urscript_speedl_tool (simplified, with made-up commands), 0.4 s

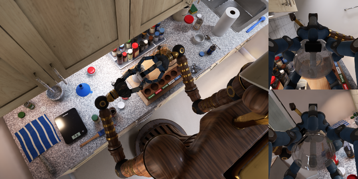R 96 1002 460, -80 0 -60, -15 97 20, 78, tips 0 -46 178, 50 1 178, 0 51 179, -51 1 178. L 73 1002 442, 80 0 60, 51 -50 -69, 78, tips 0 48 179, 48 0 179, 0 -50 179, -50 0 179. Base. Camera 1333, 3 94 34, 100 -3 0

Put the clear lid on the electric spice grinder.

right: speedl(in_tool([0.000, 0.000, 0.000, 0.00, 0.00, 0.00]), a=5)
right: rq_move(137)
right: set_thumb([0.000, -0.057, 0.013])
right: set_index([0.073, -0.003, 0.019])
right: set_middle([0.003, 0.076, 0.018])
right: set_ring([-0.076, -0.007, 0.021])
left: speedl(in_tool([0.000, 0.000, 0.000, 0.00, 0.00, 0.00]), a=5)
left: rq_move(175)
left: set_thumb([0.000, -0.023, -0.009])
left: set_index([-0.034, 0.000, -0.014])
left: set_middle([0.000, 0.034, -0.013])
left: set_ring([0.034, 0.000, -0.014])
set_base([0.000, 0.000, 0.000])
